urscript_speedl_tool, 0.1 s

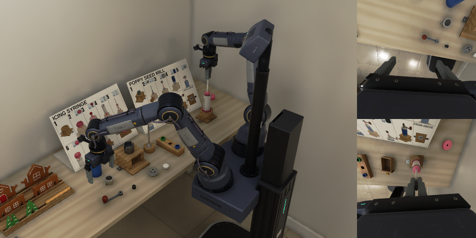R 166 1247 2088, 0 100 0, 58 0 81, 7. L -314 1280 1365, 0 100 0, 60 0 80, 110. Base. Camera 2322, 0 59 81, 100 -1 0

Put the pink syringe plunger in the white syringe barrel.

speedl(in_tool([0.007, 0.000, 0.024, 0.00, 0.00, 0.00]), a=5) # right
rq_move(254) # right
speedl(in_tool([0.000, 0.000, 0.000, 0.00, 0.00, 0.00]), a=5) # left
rq_move(0) # left
set_base([0.000, 0.000, 0.00])
